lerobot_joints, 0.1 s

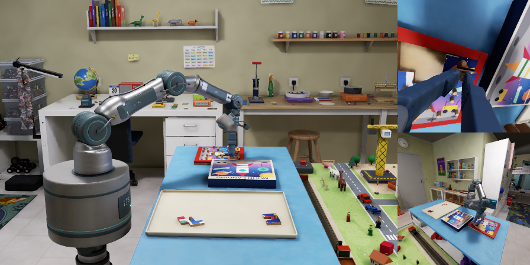R joints -46 63 52 -13 77 -134, 549 458 847, 2 -29 -96, 7 -95 29, 9. Torso joints 137. Base. Camera 753 -1665 1475, -16 96 -24, 99 17 -1
{"j1.pos": -45.8, "j2.pos": 63.1, "j3.pos": 52.2, "j4.pos": -12.8, "j5.pos": 76.7, "j6.pos": -133.9, "grip.pos": 11, "t1.pos": 136.7, "forward.pos": 0.0, "left.pos": 0.0, "turn_left.pos": 0.0}

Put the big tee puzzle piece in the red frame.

{"j1.pos": -45.6, "j2.pos": 62.5, "j3.pos": 53.7, "j4.pos": -12.4, "j5.pos": 74.7, "j6.pos": -134.4, "grip.pos": 10, "t1.pos": 136.7, "forward.pos": 0.0, "left.pos": 0.0, "turn_left.pos": 0.0}
